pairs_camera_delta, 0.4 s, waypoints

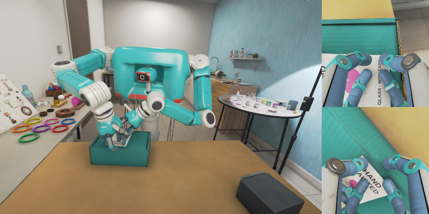R -166 139 560, 15 83 54, -99 14 5, 32, tips 0 -22 124, 22 0 123, 0 23 124, -22 0 123. L -184 108 654, -76 61 21, -45 -74 51, 18, tips 0 16 123, 16 0 123, 0 -16 123, -17 0 124. Base. Camera 425, 6 -94 -32

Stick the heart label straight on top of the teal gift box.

R: position x=-2 y=-1 z=-5 rotation rx=-7.6 ry=-0.6 rz=-2.6 grip=-15 thumb thumb_x=+0 thumb_y=+0 thumb_z=+0 index index_x=+0 index_y=+0 index_z=+0 middle middle_x=+0 middle_y=-8 middle_z=-5 ring ring_x=+0 ring_y=+0 ring_z=+0 | L: position x=+0 y=+16 z=+4 rotation rx=+0.9 ry=+0.3 rz=-1.1 grip=+30 thumb thumb_x=+0 thumb_y=+0 thumb_z=+0 index index_x=+0 index_y=+0 index_z=+0 middle middle_x=+0 middle_y=-30 middle_z=+6 ring ring_x=-22 ring_y=+0 ring_z=+5 | base forward=+0 left=+0 turn_left=+0.0
